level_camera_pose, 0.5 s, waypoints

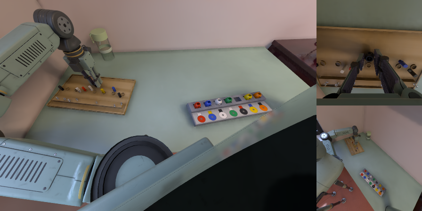R -319 384 388, 0 100 0, 100 0 -8, 26. Base. Head -27 57. Camera 427, 0 84 54, 100 0 0
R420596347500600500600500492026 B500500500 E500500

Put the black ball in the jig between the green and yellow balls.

R420592347500600500600500492021
